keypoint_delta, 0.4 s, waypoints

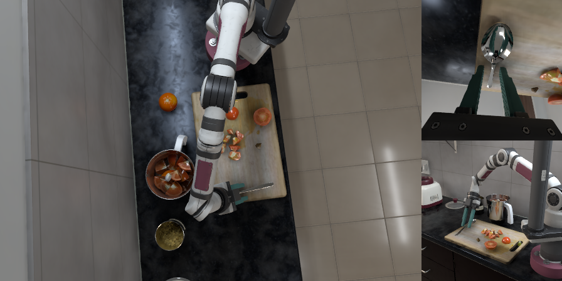R 94 1045 2, 50 86 13, -25 0 97, 28. Camera 1077, 0 99 15, 100 0 0

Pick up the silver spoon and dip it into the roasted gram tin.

R504496501495504498495504498
